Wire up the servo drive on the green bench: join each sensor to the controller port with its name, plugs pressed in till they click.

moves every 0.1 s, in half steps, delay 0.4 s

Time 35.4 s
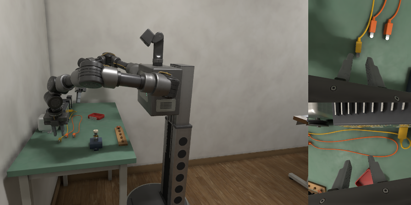C514 R364596604501592461450535579036e402519679 L373615505496597525598500518028e431526465

R534498450484480478500e479508459
R529500459489484483500e481516467
R520502475492490489500e488514480
hold
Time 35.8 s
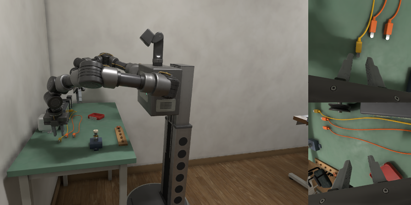C514 R371592593525585453448553567036e398521672 L373615505496597525598500518028e431526465

hold
hold
hold
L499516497502492501500
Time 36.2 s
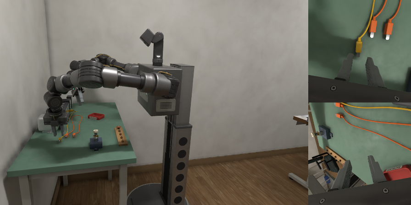C514 R376592585541576450448565556036e394523665 L373615505496597525598500518028e431526465

L500534496502482501500
L500544496500480500500
L499542497500484500500
L499534497
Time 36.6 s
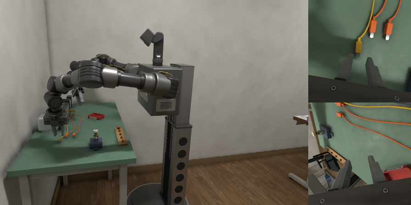C514 R377592585541576450448565555036e394523665 L373615505496597525598500518028e431526465

L501526498
R500498500 L500514500
hold
hold
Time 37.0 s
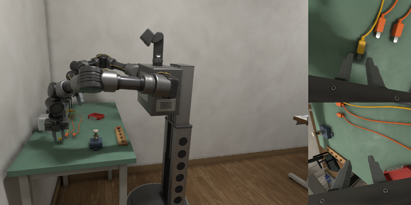C514 R377592585541576450448565556036e394523665 L373623505493597525596500529028e431532463

L500502500
hold
hold
L499502502
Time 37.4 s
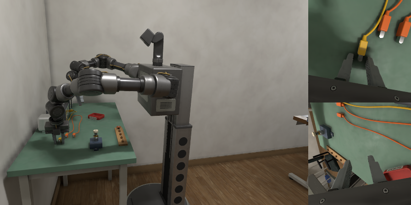C514 R377592585541576449448565555036e394523665 L373626504492597525595500530028e431534463

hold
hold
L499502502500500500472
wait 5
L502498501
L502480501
